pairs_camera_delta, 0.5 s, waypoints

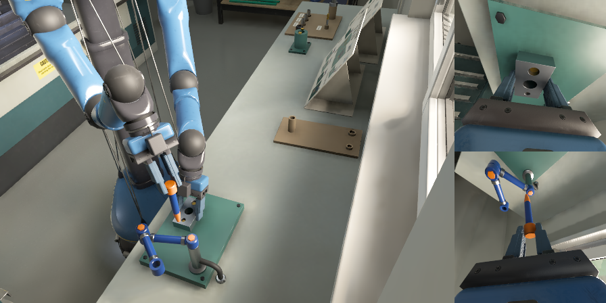R -123 69 765, 34 89 29, 80 -44 41, 24. L -113 179 1067, -7 91 41, 92 22 -32, 56. Base. Camera 886, -6 -74 -67

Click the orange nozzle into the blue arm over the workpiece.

R: position x=+0 y=-1 z=+0 grip=-24 | L: position x=+0 y=+2 z=+1 rotation rx=-0.1 ry=+0.0 rz=+0.0 grip=+26 | base forward=+0 left=+0 turn_left=+0.0
